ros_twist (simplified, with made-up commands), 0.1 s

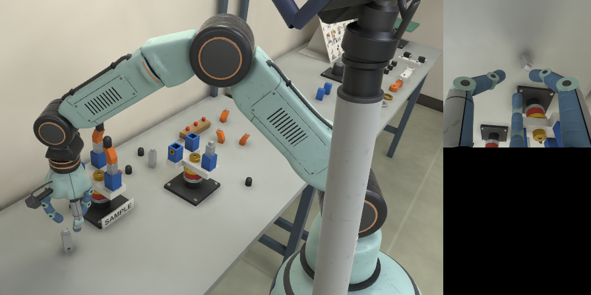R 471 271 912, 0 -1 -100, 93 -38 0, 41, tips 0 -29 147, 25 15 147, -24 14 147. Base. Camera -135 672 1609, 43 -70 -57, -81 -58 11

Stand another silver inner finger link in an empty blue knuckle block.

twist: {linear: {x: 0.026, y: 0.041, z: -0.055}, angular: {x: 0.00, y: 0.00, z: 0.00}}
gripper: {position: 0.041}
thumb: {thumb_x: 0.000, thumb_y: 0.000, thumb_z: 0.000}
index: {index_x: 0.000, index_y: 0.000, index_z: 0.000}
middle: {middle_x: 0.000, middle_y: 0.000, middle_z: 0.000}
cmd_vel: {linear: {x: 0.000, y: 0.000}, angular: {z: 0.00}}
